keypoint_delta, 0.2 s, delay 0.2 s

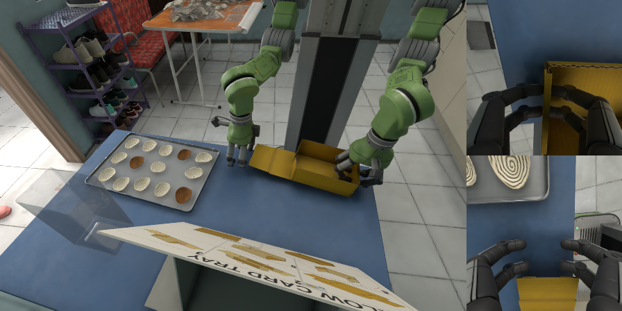R 2 540 499, 0 100 0, 32 0 95, 47, tips 19 -33 132, 18 31 130, -18 31 130, -18 -31 131. L 307 536 396, -9 100 3, -94 -10 32, 2, tips 18 11 127, 18 -8 127, -18 -8 128, -18 10 128. Base. Camera 555, -4 73 68, 100 5 0

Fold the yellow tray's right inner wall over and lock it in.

R501512500497500496500500504t500501498i500502500m500501500r500499500 L502501499500500500492499503t500493496i500513492m500514491r500484491 B500500500
